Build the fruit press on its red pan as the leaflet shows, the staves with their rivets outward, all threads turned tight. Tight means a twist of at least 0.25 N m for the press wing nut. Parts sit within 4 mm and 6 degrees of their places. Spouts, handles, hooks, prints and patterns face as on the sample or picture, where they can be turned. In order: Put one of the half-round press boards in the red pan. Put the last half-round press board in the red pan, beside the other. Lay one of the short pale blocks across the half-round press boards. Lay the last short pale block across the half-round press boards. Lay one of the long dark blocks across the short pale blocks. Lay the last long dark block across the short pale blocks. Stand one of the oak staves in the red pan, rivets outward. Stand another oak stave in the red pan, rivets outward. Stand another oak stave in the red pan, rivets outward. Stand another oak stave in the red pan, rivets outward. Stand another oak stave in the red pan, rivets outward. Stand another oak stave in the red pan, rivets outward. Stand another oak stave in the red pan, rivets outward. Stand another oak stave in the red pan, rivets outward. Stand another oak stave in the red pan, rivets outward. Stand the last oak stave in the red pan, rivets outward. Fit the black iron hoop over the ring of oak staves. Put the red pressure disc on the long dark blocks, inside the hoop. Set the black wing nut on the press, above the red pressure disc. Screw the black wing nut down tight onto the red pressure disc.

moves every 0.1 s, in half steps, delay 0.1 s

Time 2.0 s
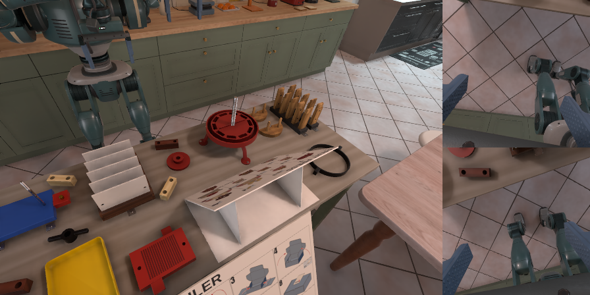C545 R418586427500600500410500457110e345543411 L470568488501600500410501457110e470528561

hold
R500506500 L500506500
R500520500e500520500 L500520500e500520500
R500536500e500538500 L500536500e500538500
R500544500e500544500 L500542500e500544500
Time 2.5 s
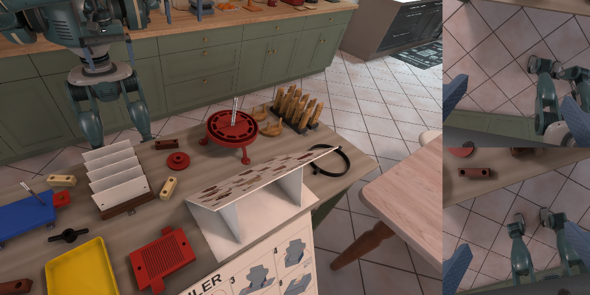C545 R418589427500600500410500457110e345544411 L470571488501600500409501457110e471530561

R502536499e501538502 L500536500e498538501
R500526500e501526502 L500526500e497526499
Re500512500
hold
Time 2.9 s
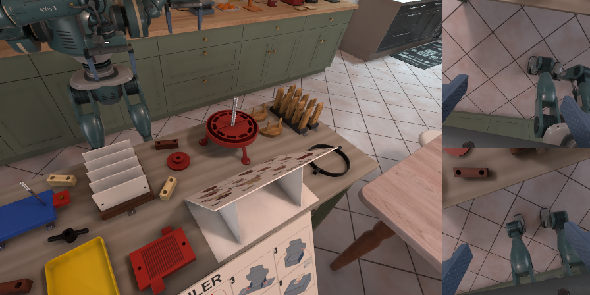C545 R418596427500600500410500457110e345552411 L470578488501600500410501457110e470538561

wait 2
R500500500
hold
L503500501
L506502504498496501500
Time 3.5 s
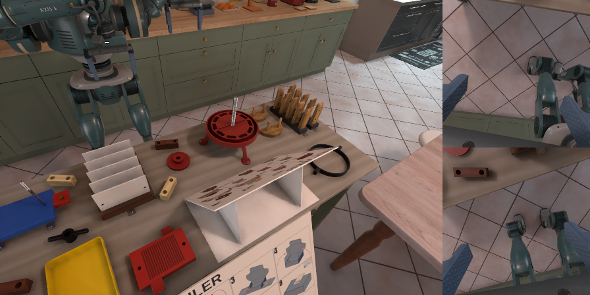C545 R418596427500600500410500457110e345553411 L470578488501600500410501457110e470538561

L511506507497494503500
L516508509495492504500
L523510511494492506500
L526514512492490507500
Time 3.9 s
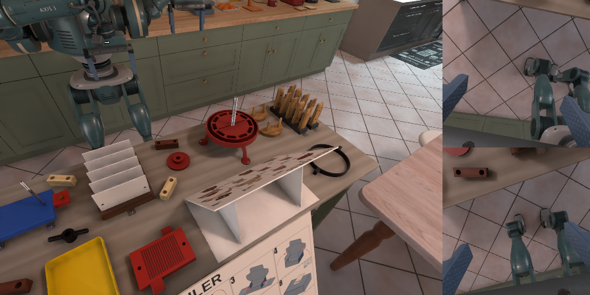C545 R418596427500600500410500457110e345553411 L473579489498600497412497453110e471541563

L526520512491490510500
L527524509491488510500
L526530508491490512500e512548515
L524534502493490511500e518556508
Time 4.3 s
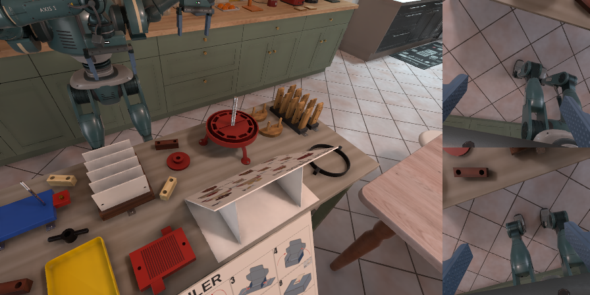C545 R418595427500600500410500457110e345553411 L478583491492599490416487447110e474550567

L522538496494492513500e522562503
L519540489494494513500e523560494
L515542482493498511500e525562487
L510542475497500510500e528558477
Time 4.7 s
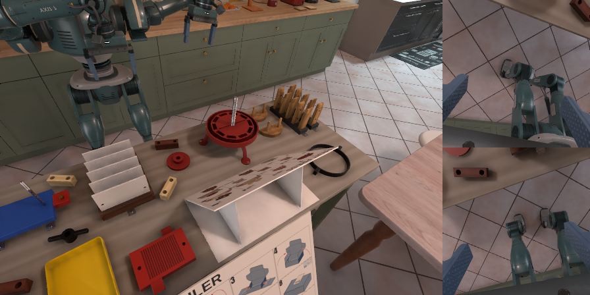C545 R418596427500600500410500457110e345553411 L483591490483597484420477444110e478563568

L507538468499502509500e529550468
L505538460500506506500e530542459
L500534458501508504500e529536456
L496528455504508501500
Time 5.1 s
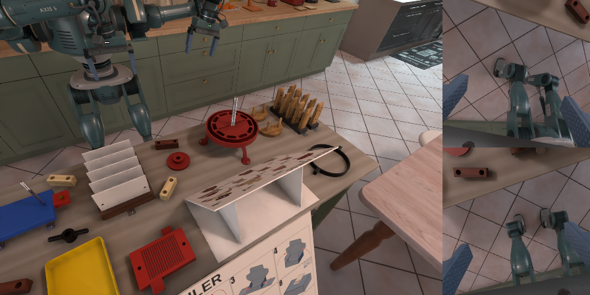C545 R418596427500600500410500457110e345553411 L484599482477596484420472447110e484574561

L496522453505508496500e525522446
Re501496502 L496518453504510494500e521508446
L494512455505510492500e517498447
Re498498501 L496506455506510487500e518488444
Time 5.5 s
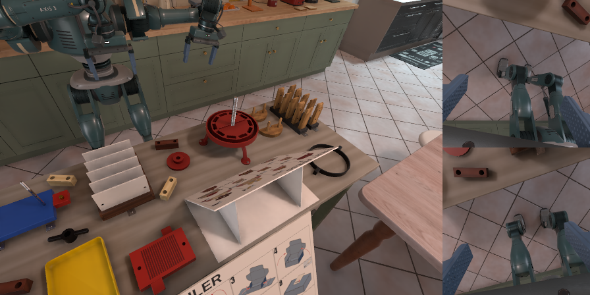C545 R418596427500600500410500457110e345552411 L483604473478597489416476451110e489578550

L498502458508508487500e511482449
L501500468508506487500e509482454
L501496472508506487500e507482461
L502494476505506485500e504476469
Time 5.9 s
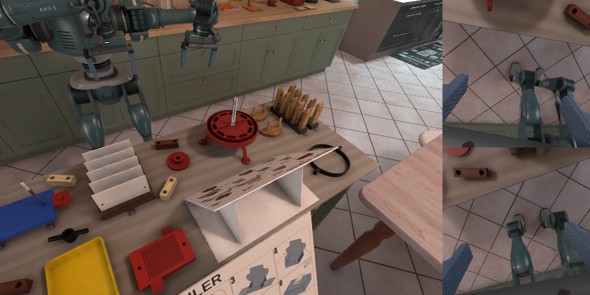C545 R418596427500600500410500457110e345552411 L482604465488599495411487455110e492575539

L504494482505504485500e502478476
L505494485504502488500e501484480
L504494488504502492500e500484483
L504496492502500495500
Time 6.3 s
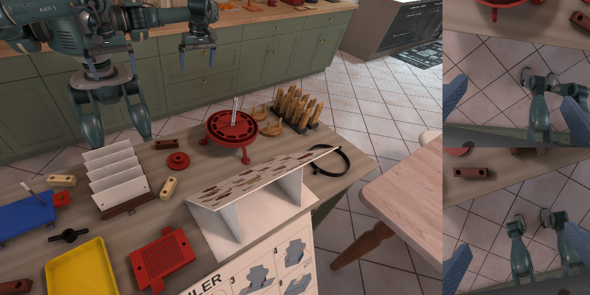C545 R418595427500600500410500457110e345552411 L483602461498600499410497457110e492571533

L501496496501500496500
hold
hold
hold
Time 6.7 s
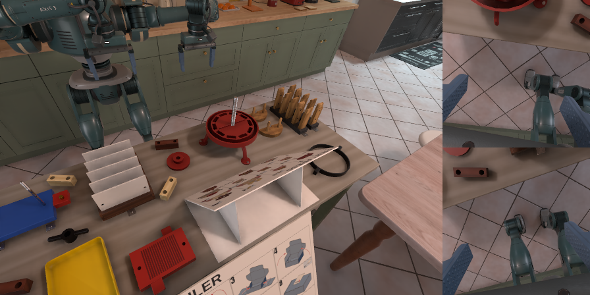C545 R418596427500600500410500457110e345552411 L483602460500600500409500457110e492569532

B503501501
B512503503
L502502499 B526506506
B539509509
B550512511
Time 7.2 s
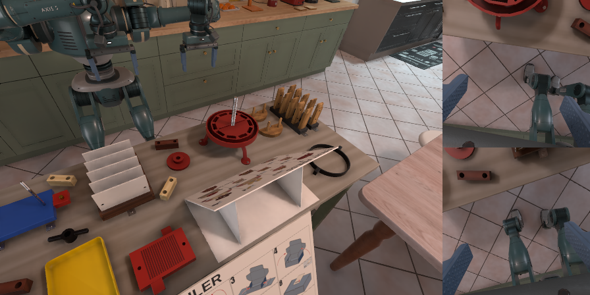C545 R422595424500600499410500456110e349552407 L487601458500600499410500457110e495569529

B558514513
B560514514
B559514514
B553513513
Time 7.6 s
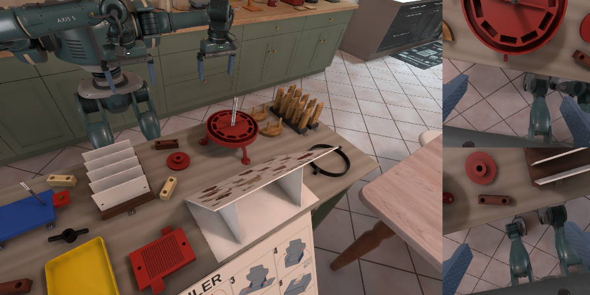C545 R440596408500600500412500453110e368552388 L504602443500600500412500453110e510569516

B544511511
B532508508
B518504504
hold
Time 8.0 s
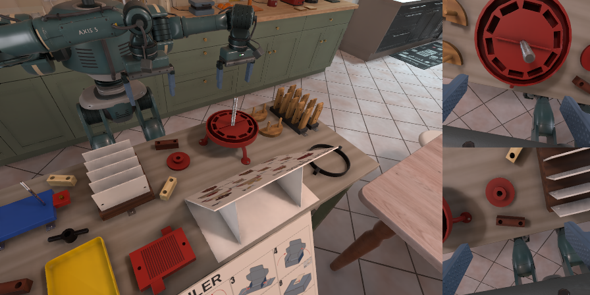C545 R456596395500600500413500450110e385552373 L519602432500600500413500451110e522569505

hold
hold
hold
hold
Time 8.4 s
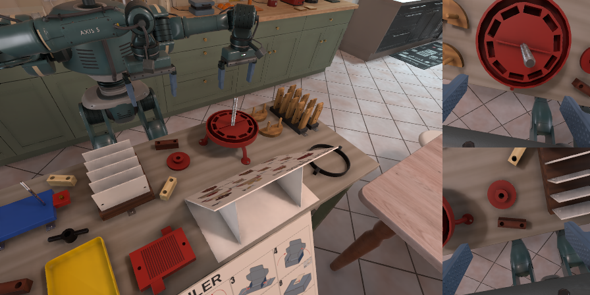C545 R457595394500600500414500450110e386552372 L519602432500600500413500450110e523569504

hold
hold
R482502496500504500488 L510496503500500500486
R460502489500508500500 L522494507
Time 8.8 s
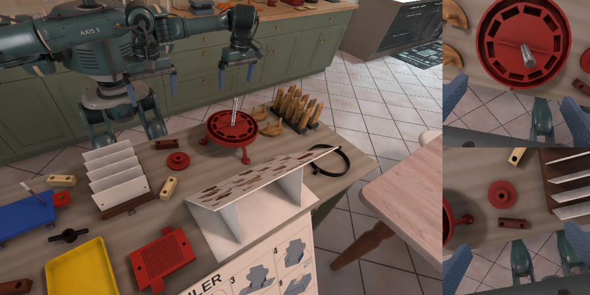C545 R457596394500600500414500450110e386552372 L520602432500600500413500450110e523569504

R431504480500514500500 L545500513500502500500
R413506476500518500500 L569514520
R399506475501520502500 L588532526500502500500
R397506474503522501500e397502469 L591546527
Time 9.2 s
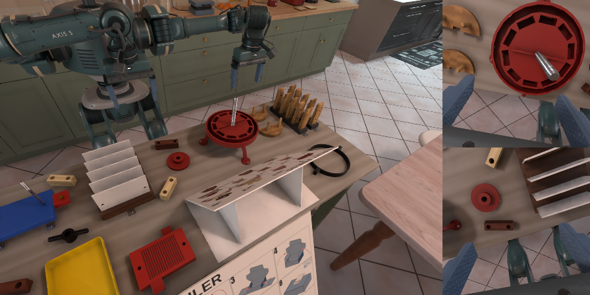C545 R441597390501600499409500460098e374553366 L531603435500600500413500451096e523571506

R394506472503522501500 L588562526499502498500
R392506471501522502500 L581572524
R394504472501522502500 L574580522499502498500
R394504472501522502500 L574582522499502498500
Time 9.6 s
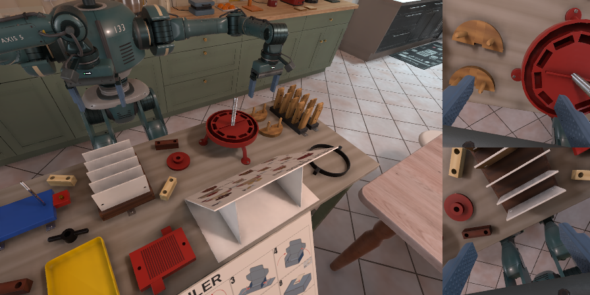C545 R419598384500600500403500475098e351554361 L549616439500600500412499453096e522574509

R394506472500520500500 L571582521
R394506470500522500500 L571582521501502497500
R399506473501522502500e392518524 L569580520e504508477
R406504475501520502500 L562576518499502498500
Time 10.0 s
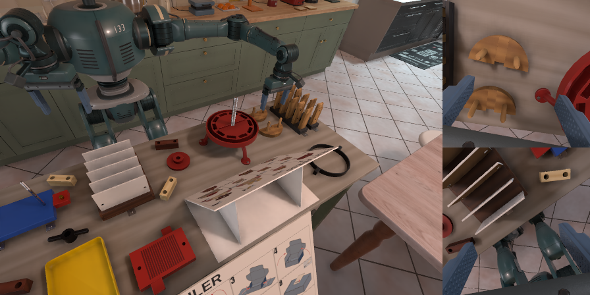C545 R397599379501600500400501491098e327559362 L564634444500600500411500454096e523578507

R426504482501514502500 L542562510
R448502487501510502500 L518548504
R476502492 L506524500
R492500496 L502508499
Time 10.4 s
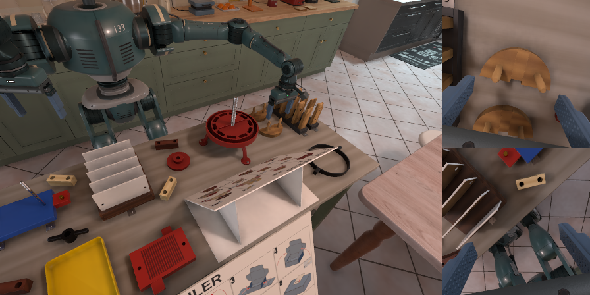C545 R383600375500600500400500501098e311563368 L572646446500600500411500455096e524580503

hold
hold
hold
R500500500 L495514498
L492526496
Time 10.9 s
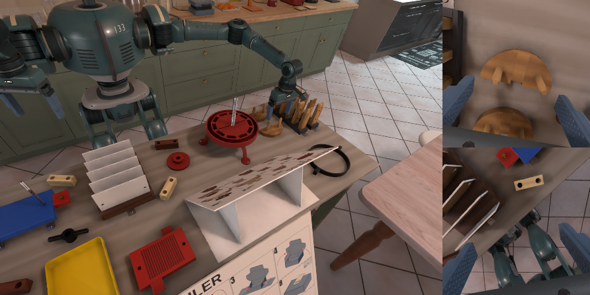C545 R383600375500600500400500500098e310563368 L572646445500600499411500455096e524580503

L493536498502502499500
L497536497
L497534499
L500528500500500500460
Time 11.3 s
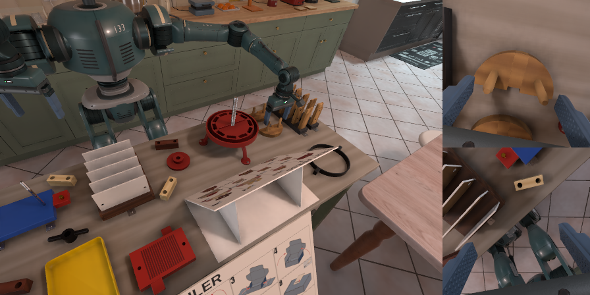C545 R382600375500600500400500500098e310563368 L571653445500600500410500456096e524582502

L501516502500500500460
L500504500500500500460
L500500500500500500460
L500500500500500500460
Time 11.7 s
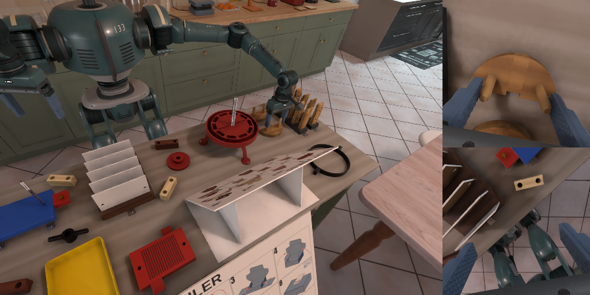C545 R382600375500600500400500500098e310563368 L571656445500600500410500456077e524583501

L500500500500500500490
L500496500500500500490
L500478500500500500490
L499454498
L495424491
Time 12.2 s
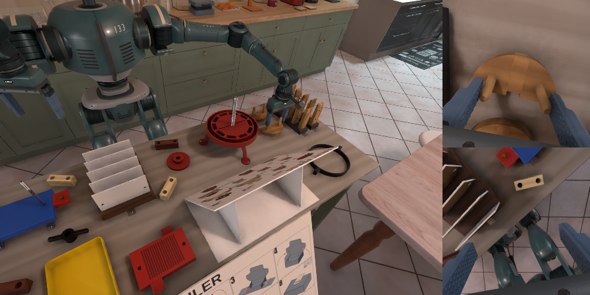C545 R383600375500600500400500500098e310563368 L571654445500600500410500456077e524583502

L488400483499500503500
L476396470499498503500e499470496
L465400455e502470487
L445422437500498500500e503476478
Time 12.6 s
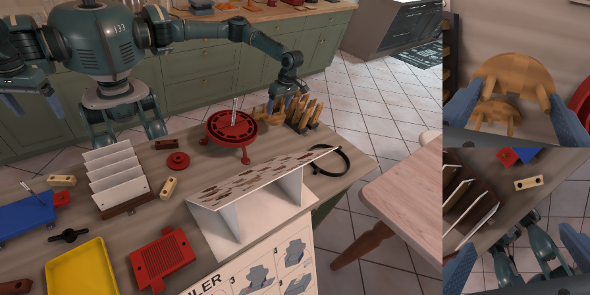C545 R383600375500600500400500500098e310563368 L567633440500600500411500455077e524578503

L430444425e504484469
L422464420501496502500e503484461
L418476419501496502500
L411480426500496500500
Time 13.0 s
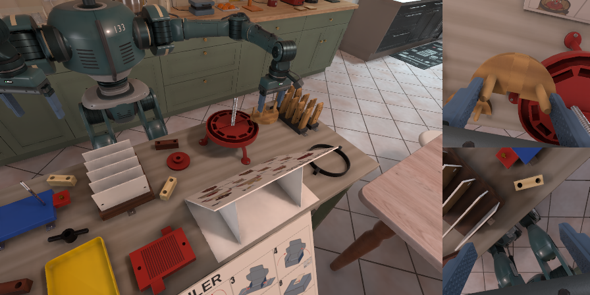C545 R382600375500600500400500500098e310563368 L552622425500600500412500453077e524574497

L406480434500496500500
L410484458
L420490478501498502500
L446506492e499494498
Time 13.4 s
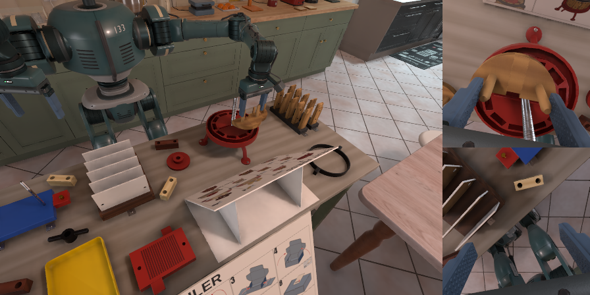C545 R382600375500600500400500500098e310563368 L533619414501600500413501451077e524572489

L471520498
L489516500
L498508501
hold
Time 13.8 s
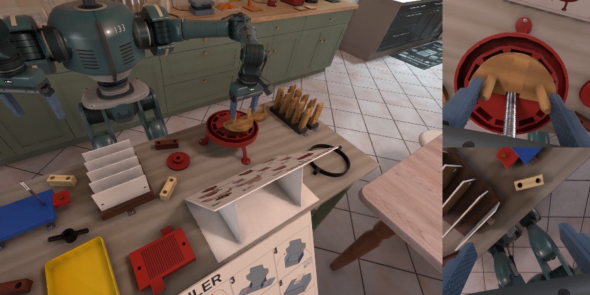C545 R383600375500600500400500500098e310563368 L527621414500600500413500450077e524572489

hold
L493510509499500498500
L485520518
L485526523499500498500
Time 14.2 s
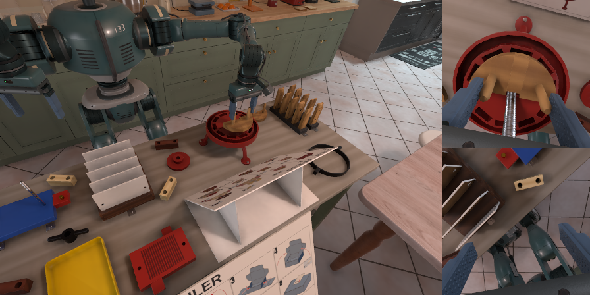C545 R383600375500600500400500500098e310563368 L526623415501600500413501450077e524572490

L487528517
L493528509
L497522503
L501512502
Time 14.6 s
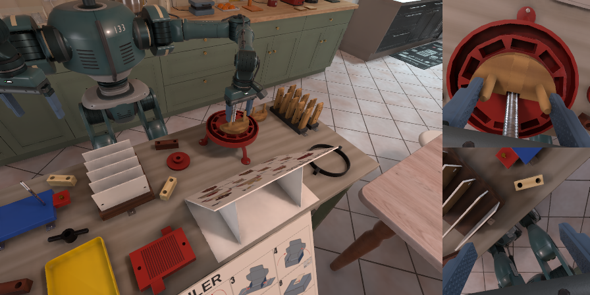C545 R383600375500600500400500500098e310563368 L524629418501600500413501450077e524574494

L501504502
hold
L500502500
L500502500500500500515
hold
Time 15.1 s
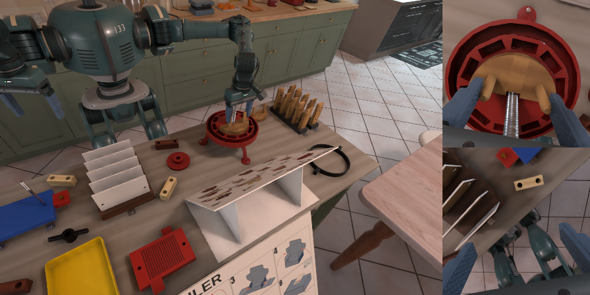C545 R382600375500600500400500500098e310563368 L524630418501600500413501450077e524575494

hold
hold
L500496500
L500478500
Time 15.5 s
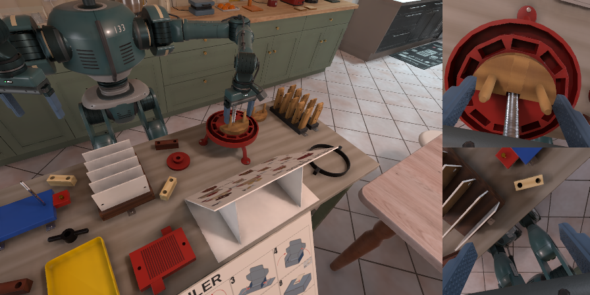C545 R382600375500600500400500500098e310563368 L524630418501600500413501450092e524575494

L500456500
L503426503
L509406512500500500504
L517402528
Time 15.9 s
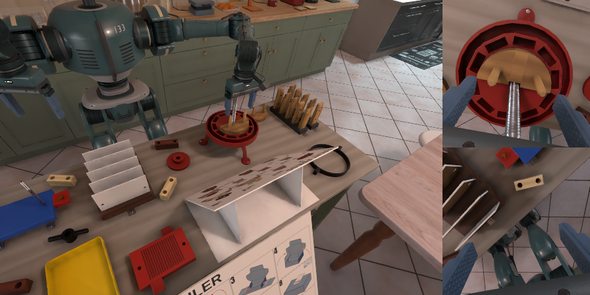C545 R383600375500600500400500500098e310563368 L524618419501600499413501450092e524573494

L527410545e494476532
L536440566
L546474579
L550516584
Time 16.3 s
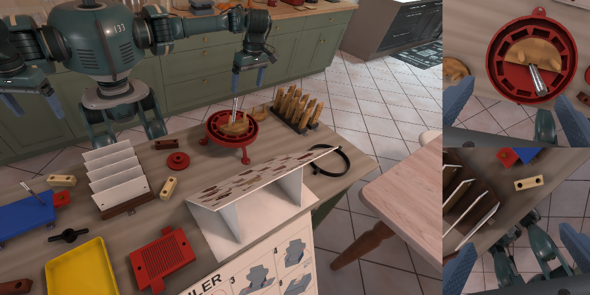C545 R382600375500600500400500500098e310563368 L531603430501600499413501450096e523569501

L551546583
L546566579
L545572577
L544576575
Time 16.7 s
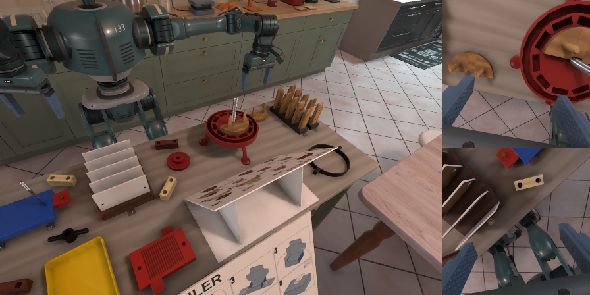C545 R383600375500600500400500500098e310563368 L542613447501600500413501450096e520575516

L544576575501500502500
L542578576
L542578574
L538578565
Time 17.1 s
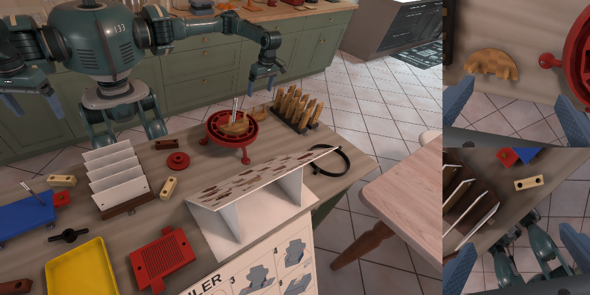C545 R383600375500600500400500500098e310563368 L551629462500600500413500451096e515579527

L532580554
L519568534
L507550514
L501526502
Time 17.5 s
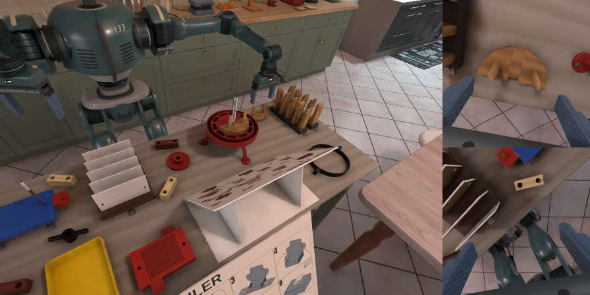C545 R383600375500600500400500500098e310563368 L557644472499600500413499451096e513581532

hold
hold
hold
hold
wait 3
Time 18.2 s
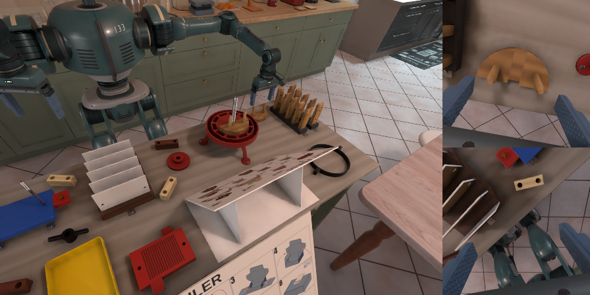C545 R382600375500600500400500500098e310563368 L557647472500600500413500451096e513581532

L502520499
L502540499499500498500
L502548499
L500542500500500500460
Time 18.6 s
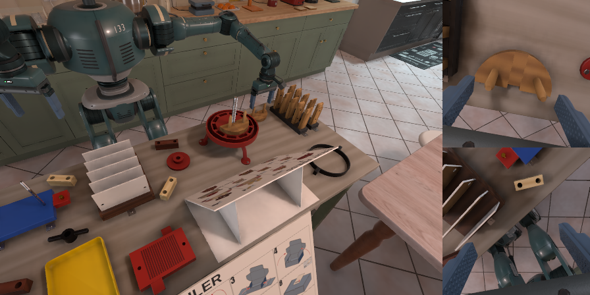C545 R383600375500600500400500500098e310563368 L557652471500600500413500451096e513581531

L500526500500500500460
L500510500500500500460
L500500500500500500460
L500498500500500500490
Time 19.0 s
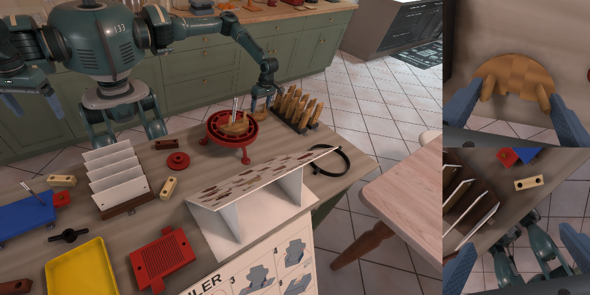C545 R382600375500600500400500500098e310563368 L557657471500600500413500451077e514581530

L500498500500500500490
L500496500500500500490
L500478500
L497456499500504500500
L489436493500520500500e491504512
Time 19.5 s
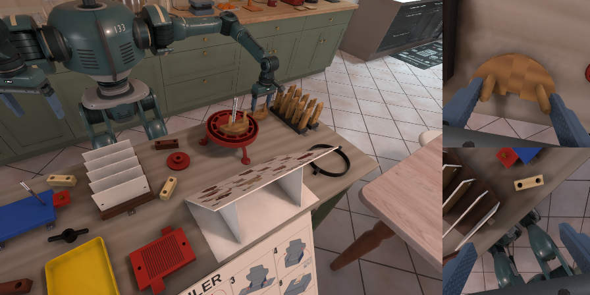C545 R383600375500600500400500500098e310563368 L557653471500600500413500451077e514581531

L478426487500538500500e491506512
L465434479500558500500e492504507
L455450476500574500500e495500504
L449458472498586501500e499498503
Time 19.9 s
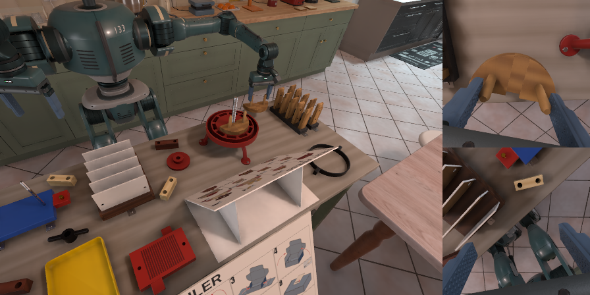C545 R383600375500600500400500500098e310563368 L551639468501600500402501482077e512581533

L447458470499592503500
L445458471501592502500
L444460469500592500500
L446466468498592501500
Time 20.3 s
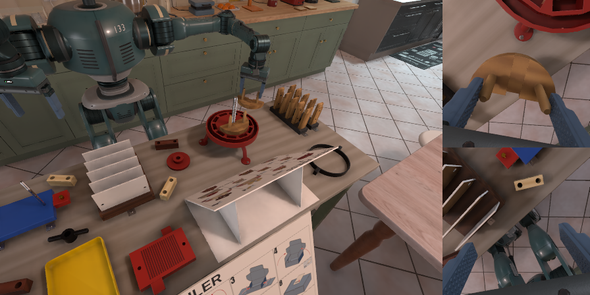C545 R383600375500600500400500500098e310563368 L540631463500600500411500546077e512581533

L448472468498592501500
L451480465498592501500
L452486460499592503500
L453486458501594502500
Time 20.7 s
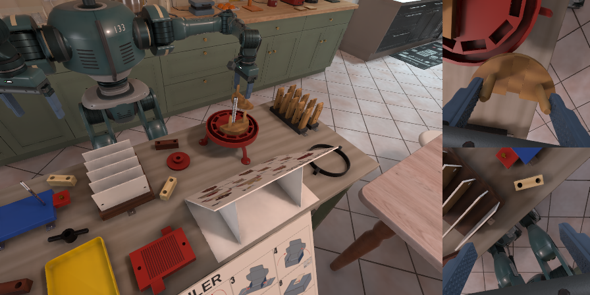C545 R383600375500600500400500500098e310563368 L529625456500600499460501592077e514580530

L456486456500592500500
L458486454498594501500
L460488455498592501500
Re498500501 L468488452498590501500e518482455
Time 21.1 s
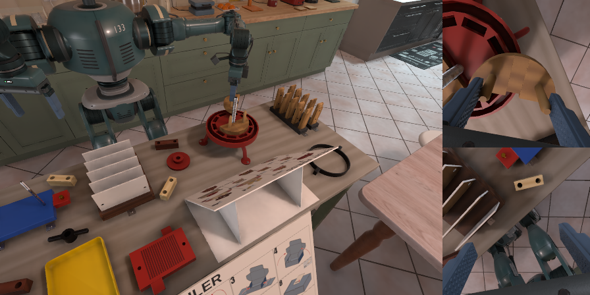C545 R382600375500600500400500500098e310563368 L519622447500600500527500596077e518578523

L477486449498588501500
L491486450498580501500
L498494458498566501500
L502502471498542501500
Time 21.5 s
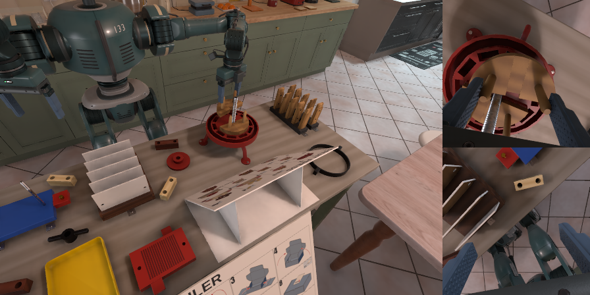C545 R382600375500600500400500500098e310563368 L515620437500600501577500563077e521575512

L503510486498524501500
hold
hold
L500500500
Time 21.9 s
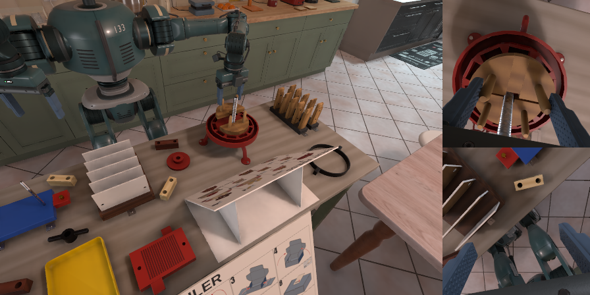C545 R383600375500600500400500500098e310563368 L516621434499600500587500550077e522575509

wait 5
L500500500
hold
hold
L503512490501500497500
L507524483501502496500
L506530481
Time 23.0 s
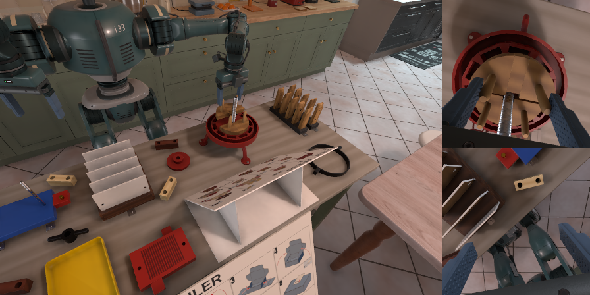C545 R382600375500600500400500500098e310563368 L516622433500600500586500550077e522575508

L505528485499500498500
L504526492
L501522497
L500512500499500498500
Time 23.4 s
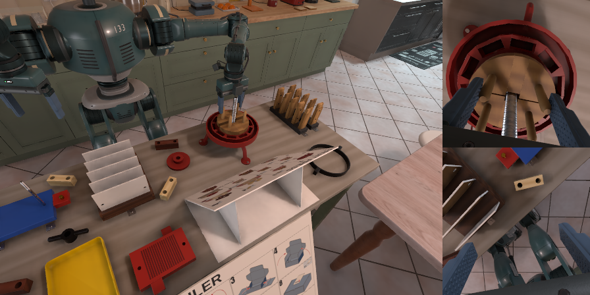C545 R383600375500600500400500500098e310563368 L517628430502600500587498550077e523576505

hold
hold
L500504500502500499515
hold
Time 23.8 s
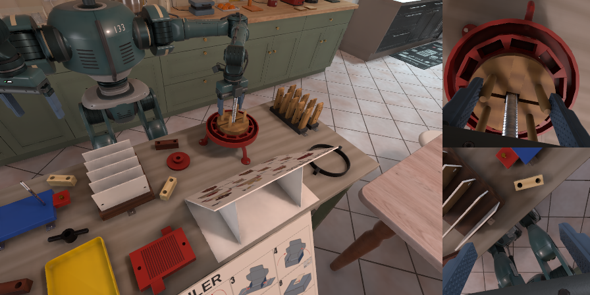C545 R382600375500600500400500500098e310563368 L517630430502600499587498550077e523576505

hold
hold
L500496500
L500478500
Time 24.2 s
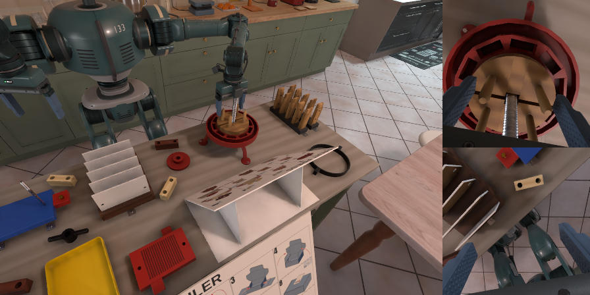C545 R382600375500600500400500500098e310563368 L517630430503600500587498550092e523576505

L500456500
L496428495498496501500
L492408490499490503460e500470483
L484410480501480502460
